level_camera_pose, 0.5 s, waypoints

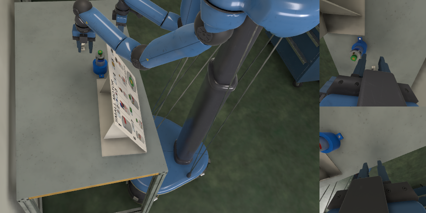R -26 1073 1201, -1 100 0, 0 0 100, 28. L -174 1026 1002, 1 100 0, -100 1 -6, 38. Base. Camera 1198, 13 81 57, 99 -16 0
R494768550499600500500500600028 L456757500501600500400501494038 B500500500

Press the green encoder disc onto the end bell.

L456756500500600500400500494038
